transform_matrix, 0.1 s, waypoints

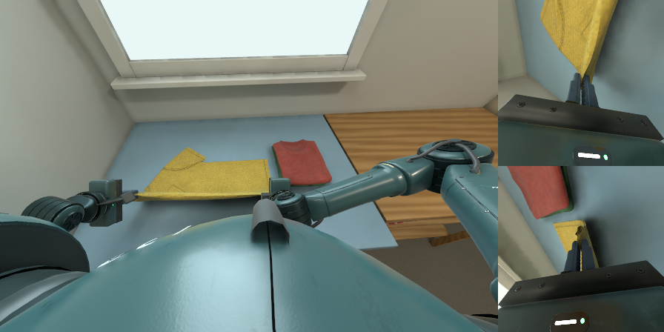R 363 -46 103, 62 7 -78, -77 -7 -63, 5. L 319 389 103, 63 6 -78, -77 -7 -63, 5. Base. Head 5 52. Camera 104 7 564, 61 5 -79, 9 -100 0
right matrix: 0.100 -0.775 0.624 0.363 -0.995 -0.069 0.074 -0.046 -0.014 -0.629 -0.778 0.103; gripper: 0.005
left matrix: 0.091 -0.775 0.626 0.319 -0.996 -0.066 0.063 0.389 -0.008 -0.629 -0.778 0.103; gripper: 0.005
base: 0.000 0.000 0.000
head: 0.088 0.907

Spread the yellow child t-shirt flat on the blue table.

right matrix: 0.099 -0.769 0.631 0.354 -0.995 -0.068 0.073 -0.048 -0.013 -0.635 -0.772 0.089; gripper: 0.007
left matrix: 0.093 -0.767 0.635 0.310 -0.996 -0.066 0.066 0.388 -0.009 -0.639 -0.769 0.090; gripper: 0.007
base: -0.001 0.000 0.000
